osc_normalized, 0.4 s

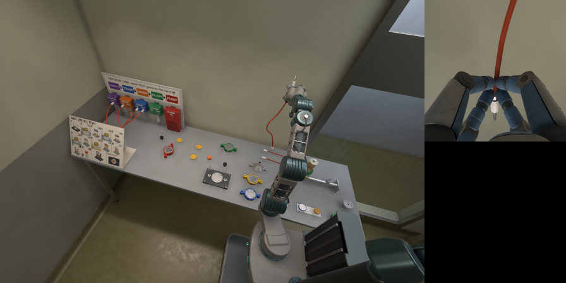R 121 -682 594, 4 -96 -29, 75 -17 64, 9, tips 0 -14 158, 14 0 157, 0 14 159, -15 0 157. Base. Camera 378 348 1183, 11 -66 -75, -97 -24 6

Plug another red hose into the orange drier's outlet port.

[0.013, 0.328, 0.532, -0.204, -0.068, -0.143, 1.00, 0.000, 0.000, 0.000, 0.000, 0.000, 0.000, 0.000, 0.000, 0.000, 0.000, 0.000, 0.000, 0.000, 0.000, 0.000]
